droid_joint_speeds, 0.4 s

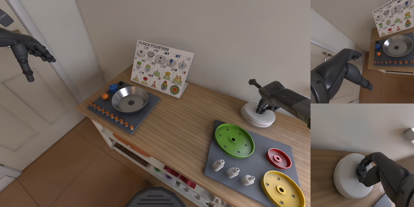R joints 73 54 -89 51 -130 61 -99, 552 -615 810, -1 -2 -100, 37 -93 2, 31, tips 10 28 123, 24 73 126, 5 75 126, -10 42 57, -22 41 51. L joints 69 62 -26 103 68 -102 24, 468 388 1144, 0 0 -100, -100 0 0, 96, tips 15 12 123, 21 -106 124, 4 -106 125, -13 -107 122, -28 -104 102. Torso joints 292. Base. Head 0 46. Camera 91 -3 1381, 67 0 -74, 0 -100 0

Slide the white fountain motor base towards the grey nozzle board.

[0.04, -0.23, -0.01, -0.03, -0.06, 0.15, 0.15, 0.83, 0.000, 0.000, 0.000, 0.000, 0.000, 0.000, 0.000, 0.000, 0.000, -0.002, 0.002, -0.002, 0.000, 0.000, 0.000, 0.00, 0.00, 0.00, 0.00, 0.00, 0.00, 0.00, 0.00, 0.000, 0.000, 0.000, 0.000, 0.000, 0.000, 0.000, 0.000, 0.000, 0.000, 0.000, 0.000, 0.000, 0.000, 0.000, 0.000, 0.000, 0.000, 0.002, 0.00, 0.00]
